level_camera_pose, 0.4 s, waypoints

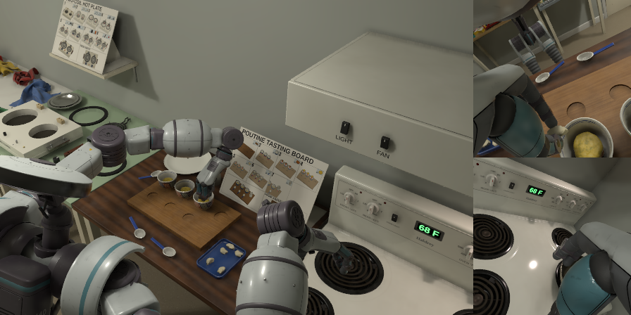R 199 921 784, 0 100 -1, 97 0 25, 119, tips 21 -14 152, 30 130 154, 6 130 155. L -126 1139 1344, -8 100 5, 55 0 84, 2, tips 22 -43 153, 24 -76 155, 9 -54 86. Camera 1248, 0 58 81, 100 1 0
R550730446500600499597500525119t500500500i500500500m500500500 L468785586492600505555500584002t500500500i500500500m500500500

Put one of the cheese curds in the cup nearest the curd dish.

R550730446500600500597500526119 L465783597491599506553499585000t500499500i500503499m500500501
